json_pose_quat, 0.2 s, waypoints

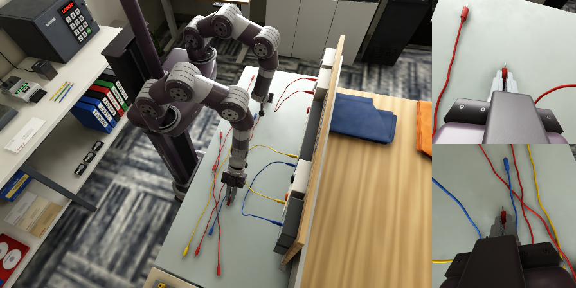R 347 -302 20, -1 -65 -76, -100 0 1, 11. L 340 298 19, 0 65 -76, 100 0 0, 10. Base. Camera 537 -629 1031, -29 47 -84, 92 36 -12
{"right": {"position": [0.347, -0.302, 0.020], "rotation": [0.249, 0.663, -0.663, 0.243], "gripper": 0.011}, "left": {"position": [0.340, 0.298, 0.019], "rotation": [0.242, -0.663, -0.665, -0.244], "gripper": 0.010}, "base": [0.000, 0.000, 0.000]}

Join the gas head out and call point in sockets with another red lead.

{"right": {"position": [0.348, -0.297, 0.040], "rotation": [0.245, 0.666, -0.659, 0.250], "gripper": 0.000}, "left": {"position": [0.342, 0.295, 0.036], "rotation": [0.234, -0.668, -0.661, -0.248], "gripper": 0.000}}
